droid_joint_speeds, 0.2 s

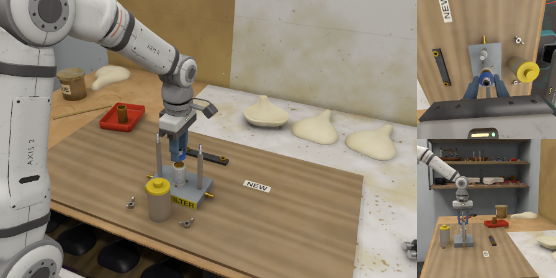R joints 10 12 115 0 53 -100, 493 -79 136, 0 0 -100, -100 1 0, 34. Torso joints 348. Base. Camera -181 -424 657, 79 31 -54, 38 -92 3

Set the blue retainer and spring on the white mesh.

[0.00, 0.02, 0.02, 0.00, -0.04, 0.00, 0.73, 0.000, 0.000, 0.000, 0.00]
